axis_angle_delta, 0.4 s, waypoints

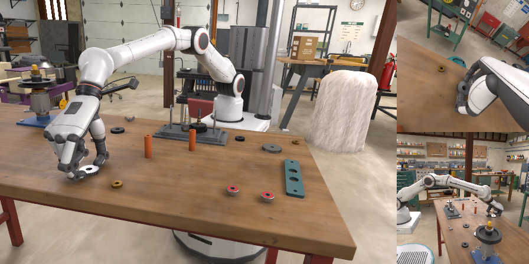R 876 -56 -1, -2 13 -99, 98 18 0, 21, tips 24 38 155, 24 97 156, 9 64 89, -14 60 80, -31 60 72. Base. Camera 1264 430 334, -84 -41 -35, -46 89 5

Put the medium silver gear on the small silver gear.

position: -3.2 0.6 4.0; rotation: -0.02 0.02 1.00 5.7; gripper: 0.6; thumb: 0.2 1.6 -0.6; index: 0.2 -1.5 -0.6; middle: 0.0 -0.1 0.0; ring: -0.1 0.1 0.0; little: 0.0 0.0 0.0
base: 0.0 0.0 0.0
